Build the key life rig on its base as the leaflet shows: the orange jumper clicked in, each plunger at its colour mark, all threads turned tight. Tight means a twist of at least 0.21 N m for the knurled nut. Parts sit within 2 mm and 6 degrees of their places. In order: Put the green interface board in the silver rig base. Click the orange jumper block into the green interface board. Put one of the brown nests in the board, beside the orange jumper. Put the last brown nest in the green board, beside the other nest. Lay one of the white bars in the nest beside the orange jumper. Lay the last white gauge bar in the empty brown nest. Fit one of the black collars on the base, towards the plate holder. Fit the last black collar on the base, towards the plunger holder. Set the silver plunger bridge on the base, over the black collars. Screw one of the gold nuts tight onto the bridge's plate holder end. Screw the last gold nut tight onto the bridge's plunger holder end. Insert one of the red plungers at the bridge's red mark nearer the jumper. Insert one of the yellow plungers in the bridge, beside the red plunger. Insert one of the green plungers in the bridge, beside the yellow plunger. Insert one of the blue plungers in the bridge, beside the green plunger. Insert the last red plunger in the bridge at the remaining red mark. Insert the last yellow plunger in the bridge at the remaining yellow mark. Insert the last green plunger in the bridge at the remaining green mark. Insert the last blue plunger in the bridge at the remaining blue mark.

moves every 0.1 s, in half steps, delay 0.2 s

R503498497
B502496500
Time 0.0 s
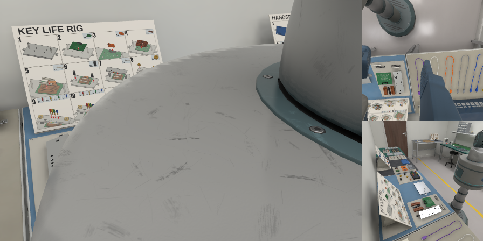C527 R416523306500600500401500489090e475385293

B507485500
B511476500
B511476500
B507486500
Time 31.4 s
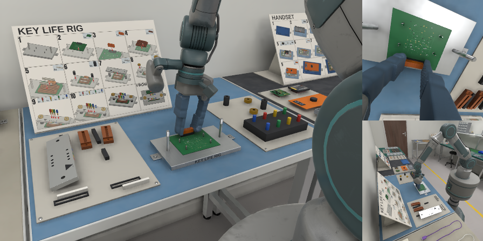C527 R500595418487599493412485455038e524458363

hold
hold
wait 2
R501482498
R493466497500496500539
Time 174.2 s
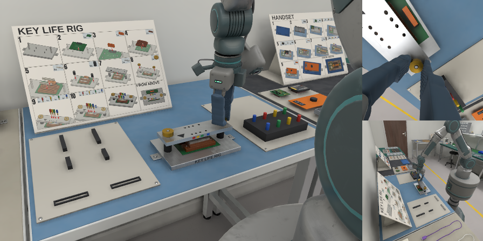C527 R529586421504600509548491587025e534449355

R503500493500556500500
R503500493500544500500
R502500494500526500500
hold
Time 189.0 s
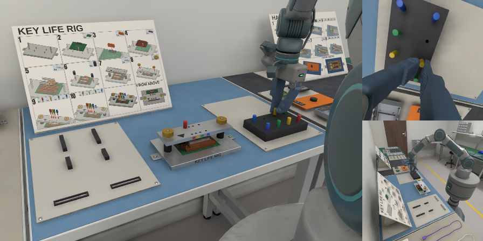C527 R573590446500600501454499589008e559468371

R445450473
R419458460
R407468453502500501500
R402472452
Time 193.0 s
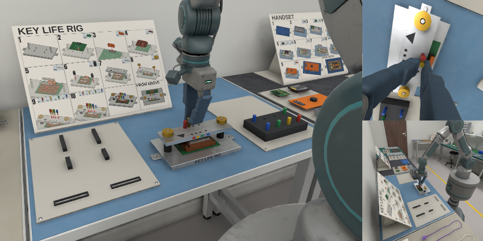C527 R507586414498600504455495589008e525449352

hold
hold
hold
hold
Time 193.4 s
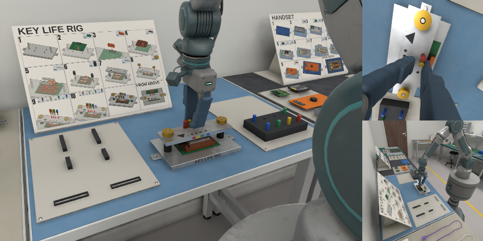C527 R507587414498600505455495589017e525449353

R501480498
R503462500
R519456505
R542464508498500499500
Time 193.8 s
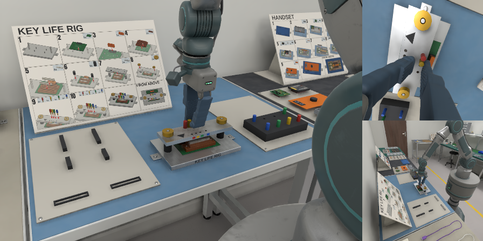C527 R507586414498600505455495589017e525448352

R571480517
R593492521498500499500
R605500523498500499500
R605504523498500499500
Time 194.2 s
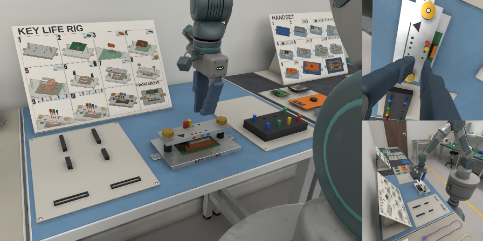C527 R513578416498600504455495589017e530445349

R605508523497500497500
R605508523
R603510522
R603512522500500497500
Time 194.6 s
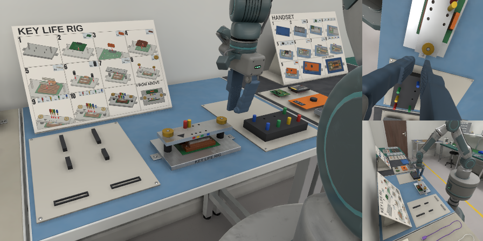C527 R535579421498600503454497589017e541447353

R598516522
R590518522498500499500
R568518514
R542516508500500497500
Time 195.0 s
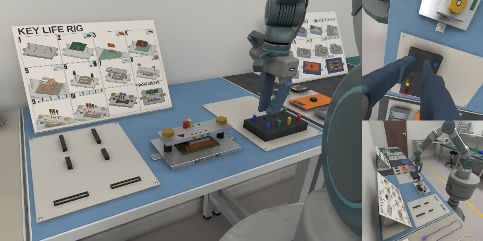C527 R560582427499600501454498589017e552452358

R517508504
hold
hold
hold
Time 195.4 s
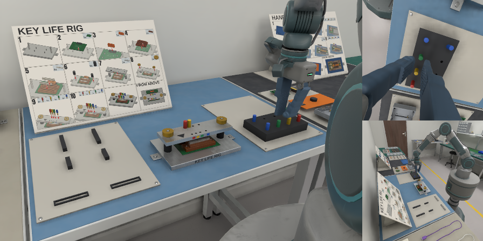C527 R571586429499600500454499589017e557456361

hold
hold
R495498496
hold
hold
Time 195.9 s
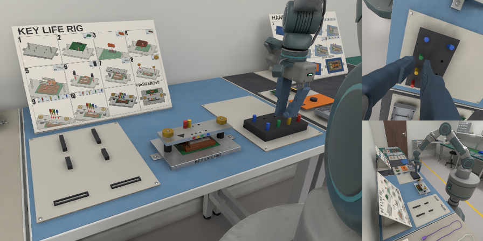C527 R571586429500600501454499589017e557456361

hold
R498510499
R498524499
R498532499
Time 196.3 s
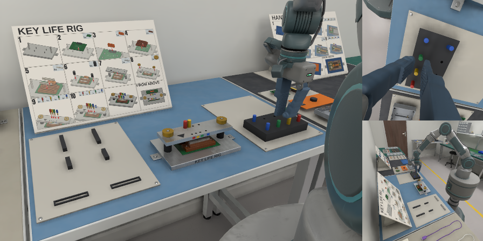C527 R571586429500600501454499589017e557456361

R500526497
R499516494
hold
hold
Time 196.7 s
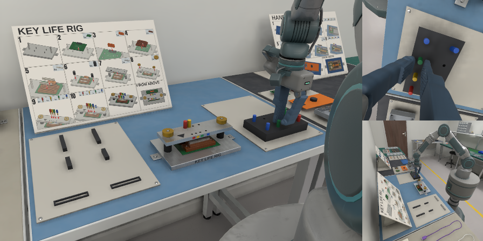C527 R571592429500600500454500589017e558459364

R500496497
R500496497500500500490
hold
hold
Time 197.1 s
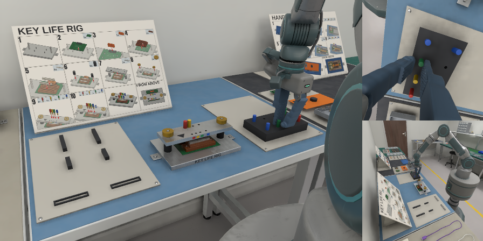C527 R571593429500600500454499589017e558460364

hold
hold
hold
hold
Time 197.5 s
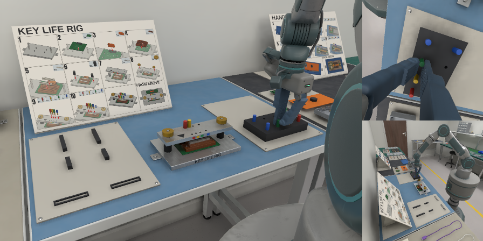C527 R571593429500600500454500589009e558459364

hold
R498478499
R497458497
R487444494
R469442490
R437448485
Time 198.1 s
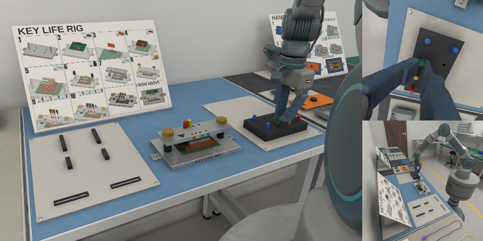C527 R571589429500600500454499589009e557457362

R411456480502500501500
R396466475
R395472474502500501500
R393480473
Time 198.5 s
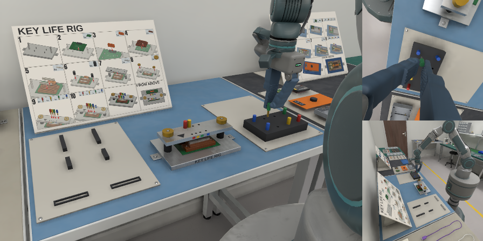C527 R561580427500600501454499589009e550450356

R392484474
R392490474500500503500
R392496474
R395506474500500503500
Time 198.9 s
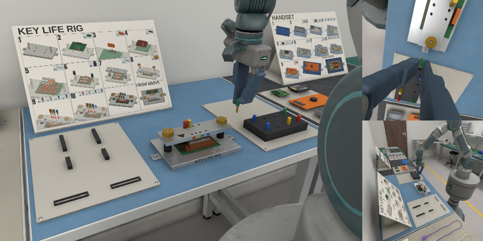C527 R539574422500600502455498589009e539445350

R405516477
R439528484502500501500
R473532491
R494522495500500503500
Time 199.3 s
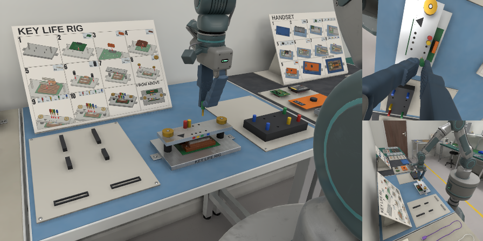C527 R514576416499600503454497589009e529445348

hold
hold
hold
hold
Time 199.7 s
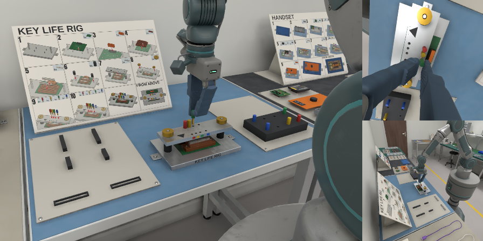C527 R510581415498600503454497589009e527447350

hold
R503498500
R504498501
hold
hold
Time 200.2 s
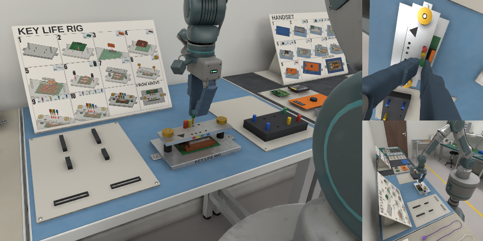C527 R510580415498600503454496589009e527447350

hold
R500500497502500501500
R500504497504500501500
R501508498
R501508498502500501500
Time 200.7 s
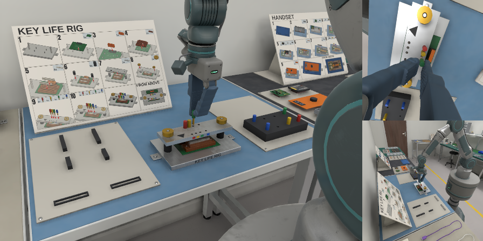C527 R510581416498600503454496589009e527447350

R501506498
hold
hold
hold
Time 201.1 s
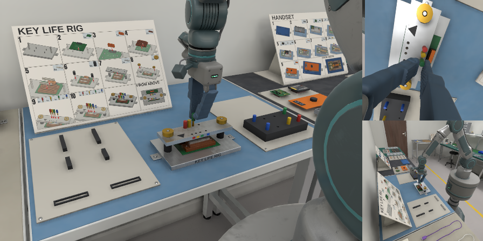C527 R510583416497600505455494589009e527447351

hold
R500504497
R500512497
R501516498
R501514498
R501506498
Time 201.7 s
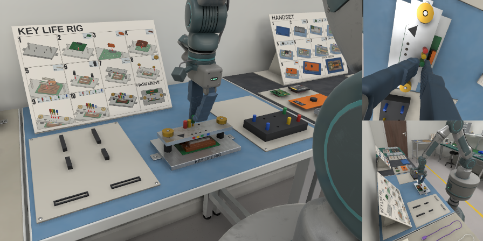C527 R510585415497600505455494589009e527448352

R501500498500500500508
R501498498
hold
hold
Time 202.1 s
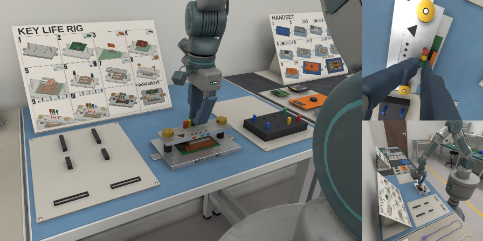C527 R510586416497600505455494589012e527449353

hold
hold
R500480500
R502464501
R515458507
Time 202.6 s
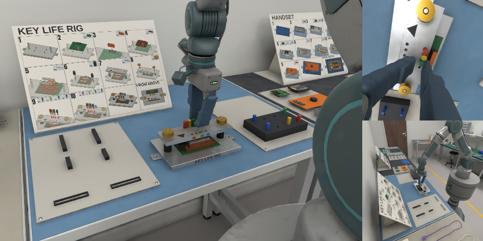C527 R510587416497600505455494589017e527449353

R533464514500500500503
R560478528498500499500
R581492537
R593502541497500497500
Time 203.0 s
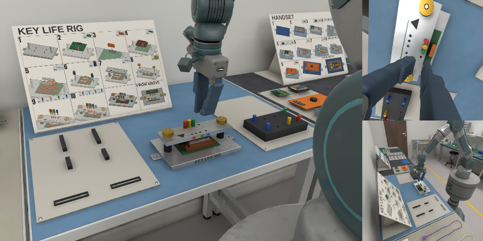C527 R513579417497600505455494589017e529446350

R595506541497500497500
R594510540497500497500
R591514540
R587518539500500497500
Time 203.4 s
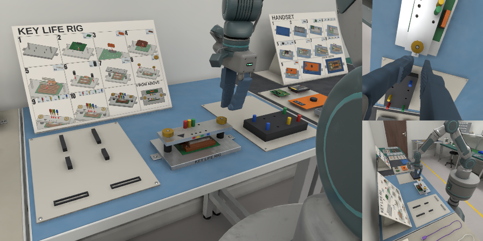C527 R534580427498600502454497589020e538449355

R579520536500500497500
R557520525500500497500
R534518515
R516510505
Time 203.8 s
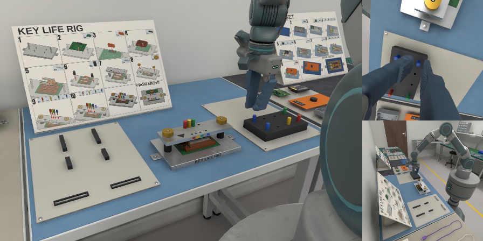C527 R551583435499600501454499589020e547456363

hold
hold
hold
hold
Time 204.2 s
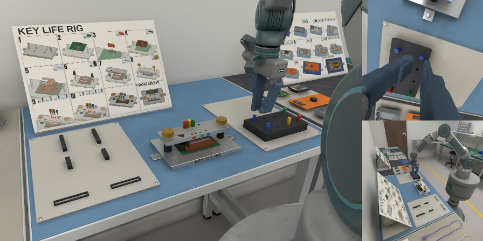C527 R556586437500600501454499589020e549459365

hold
R497498497
hold
R497498497
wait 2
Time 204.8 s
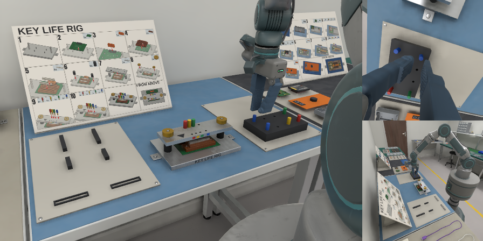C527 R555586437500600501454499589020e549459365

R498510499
R498524499
R498532499
R500528497
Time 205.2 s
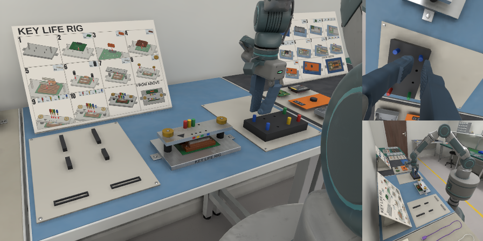C527 R555588437500600501454499589020e549459365

R501516496500500500500
R501502496
hold
R498496496500500500488
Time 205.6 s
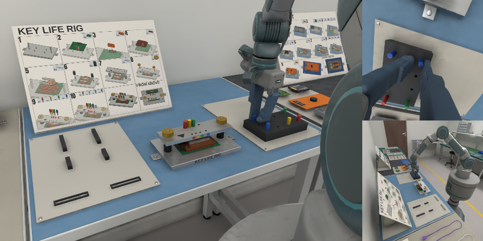C527 R555593437500600501454499589020e549462368

hold
hold
hold
hold
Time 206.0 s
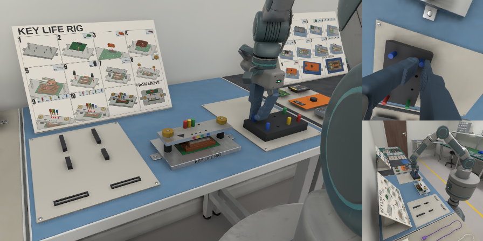C527 R555593436500600501454499589009e549462368

hold
R500480497500500500497
R500460497500500500506
R492444494
R479442488
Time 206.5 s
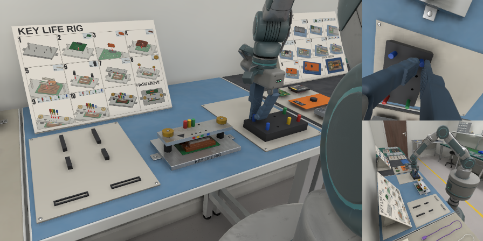C527 R555592436500600500454499589008e549462367

R452444477
R427450467502500501500
R410460458
R406470455502500501500
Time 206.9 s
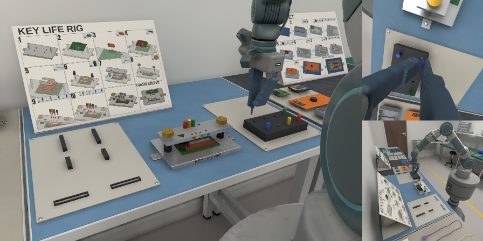C527 R550581434500600501454499589009e546454361

R404482453
R406490455500500503500
R409504457500500503500
R419516460
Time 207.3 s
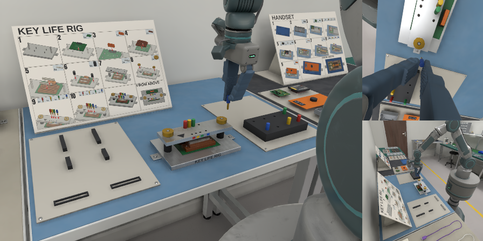C527 R531574425500600503454498589009e537447352

R447528473500500503500
R477532487
R497520497
hold
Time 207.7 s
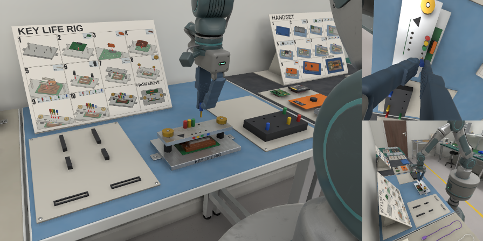C527 R514578417499600503454497589009e529446350

hold
hold
hold
hold
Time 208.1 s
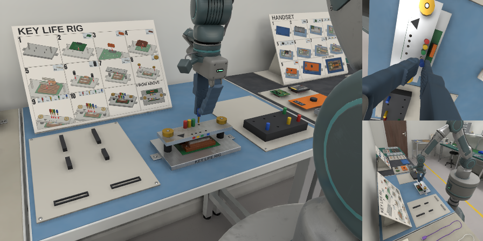C527 R513580417498600503454496589009e529447351

R503498497
hold
hold
R501498498
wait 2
R503502500503500500500
R503504500
R501508498502500501500
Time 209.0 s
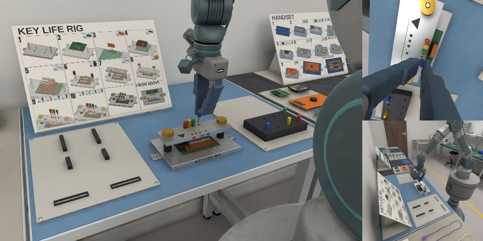C527 R514581417498600503454496589009e529447351

R500508500
R501506498
hold
hold
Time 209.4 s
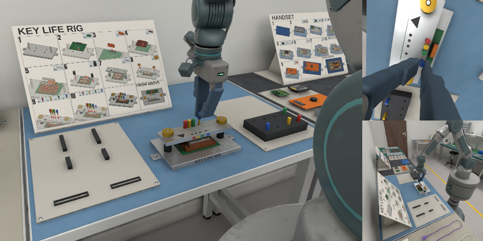C527 R514583418498600504454495589009e529448352

hold
R500504500
R500512500
R500516497
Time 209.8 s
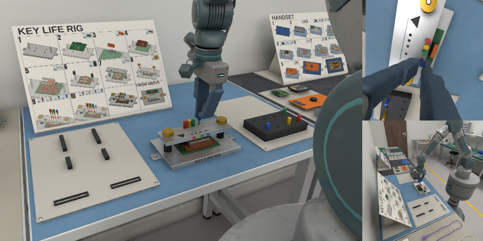C527 R514583417497600504454495589009e529448352

R500512497
R500506497
R501502498500500500510
R501498498500500500508
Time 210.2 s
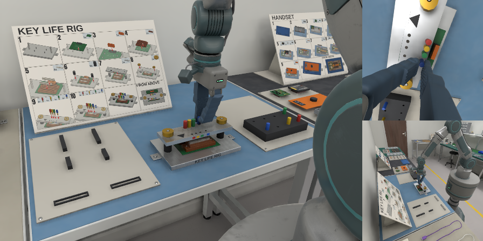C527 R514586418498600504454495589009e528449354

R501498498
hold
hold
hold
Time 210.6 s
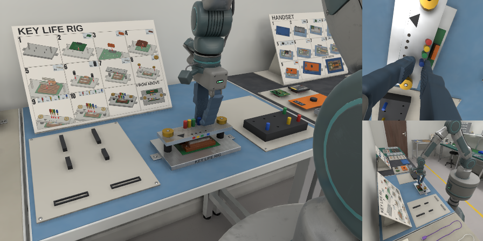C527 R514587418498600504454495589017e528450355

R500480500
R503462503
R521454506
R545462511500500500503
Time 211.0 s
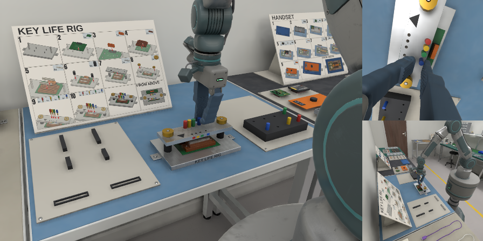C527 R514584418498600504454495589017e528449354

R573476518
R594486524498500499500
R604492527
R605496529498500499500
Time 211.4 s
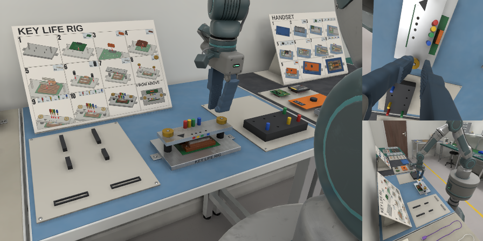C527 R523578420498600504454495589020e534446351

R607500527
R605502526500500497500
R604502527498500496500
R603506529
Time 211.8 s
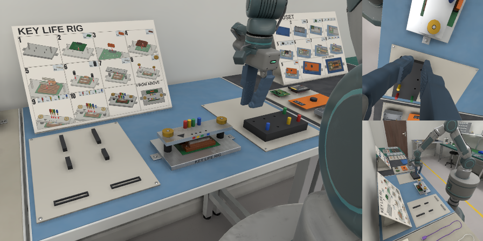C527 R548578427498600503454497589020e545449355

R604510527
R602512526500500497500
R598516525
R589522523500500497500
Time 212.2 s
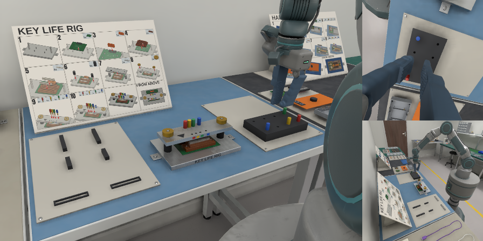C527 R571580433499600501454498589020e555454359

R564526516
R536526509
R513514503
hold
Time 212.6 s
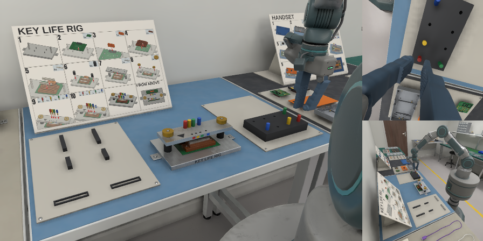C527 R588585438499600500454499589020e565462365

hold
hold
hold
hold
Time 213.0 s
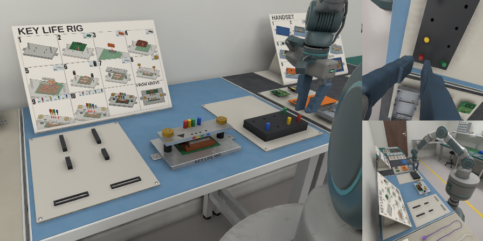C527 R589586438500600501454499589020e566464366

R497498497
hold
R497496497
R497496497
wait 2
R498512499
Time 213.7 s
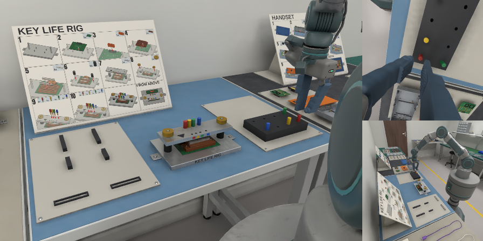C527 R588586438500600501454499589020e566463366

R500526497
R498530496
R498524496
R498514496
